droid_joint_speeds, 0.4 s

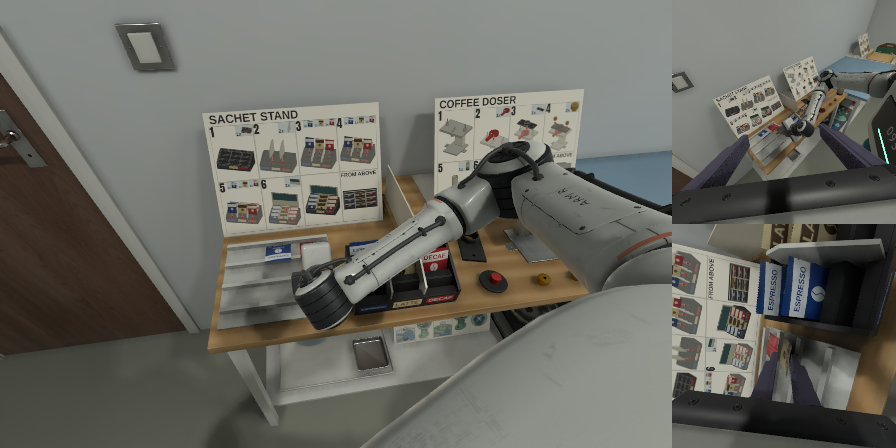R joints 71 39 -109 116 16 -89 27, 507 -226 46, 68 -30 -67, -61 28 -74, 22. L joints 68 45 -12 135 -76 89 25, 333 83 463, 34 -78 -53, -90 -43 7, 128. Torso joints 397. Base. Camera 139 -44 570, 60 -39 -70, -54 -84 0

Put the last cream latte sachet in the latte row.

[0.06, 0.00, -0.03, -0.02, 0.04, 0.04, 0.01, 0.83, -0.01, 0.00, 0.00, 0.00, 0.00, 0.00, 0.00, 0.00, 0.002, 0.000, 0.000, 0.000]
